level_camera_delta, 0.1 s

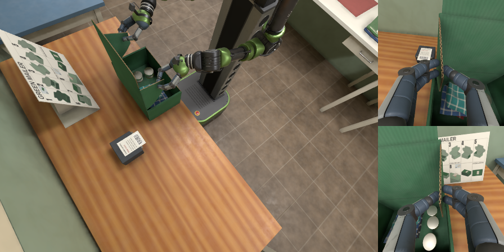R -222 667 647, -72 44 -54, -60 0 80, 2, tips 0 -9 143, 12 11 146, -12 10 145. L -45 667 412, -72 44 -54, -60 0 80, 3, tips 0 10 144, 12 -11 146, -12 -10 145. Base. Camera 934, 11 94 32, 99 -12 0

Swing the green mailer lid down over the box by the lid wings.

R496498498500500500499t500500500i500499500m500500500 L497498496500500500499t500500500i500501500m500501500 B500500500
